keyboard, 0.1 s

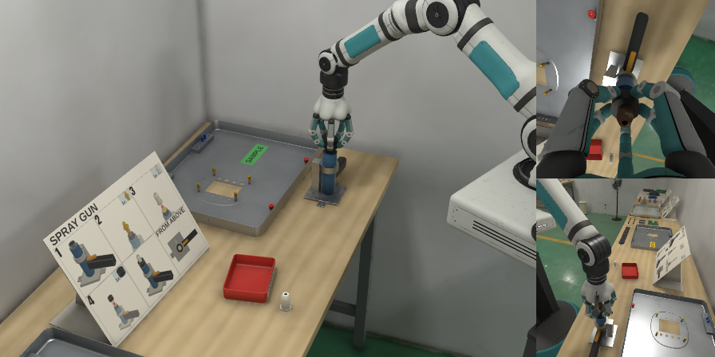R 173 1008 1765, 0 100 0, 49 0 -87, 36, tips 0 -26 146, 24 -8 146, 15 21 146, -15 21 146, -25 -8 146. Camera 1191, 0 54 84, 100 1 0

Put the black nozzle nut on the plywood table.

> r5 x15
